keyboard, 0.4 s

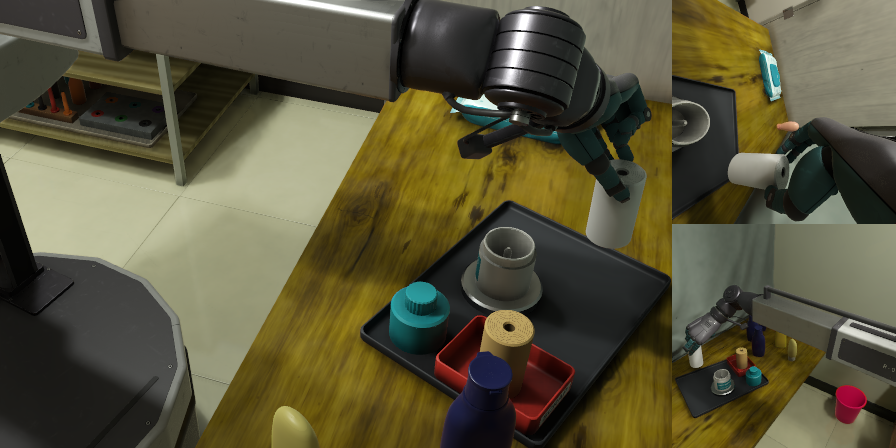R 284 477 645, 59 80 -12, 19 0 98, 40, tips 16 19 122, 24 74 123, 6 74 123, -8 29 70, -16 30 61. Base. Camera 651, 0 65 76, 100 0 0

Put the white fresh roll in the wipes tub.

> a76 f1 w4 e3 x15 ring 0 -1 -3 little 0 1 -2
